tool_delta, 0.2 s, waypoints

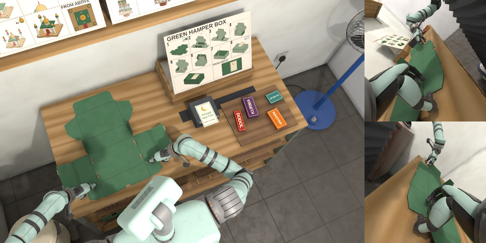R -20 1596 474, -17 98 -3, -97 -17 -17, 20, tips 14 17 90, 14 62 92, 5 36 62. L -317 1595 333, 14 98 11, -73 18 -66, 19, tips 14 -17 90, 14 -61 91, 5 -36 62. Base. Camera 1604, 5 92 39, 100 -6 0

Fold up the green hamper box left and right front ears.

R501499508500499500499t500500500i500500500m500500499 L501501509500500500501t500500500i500500500m500500499 B500500500
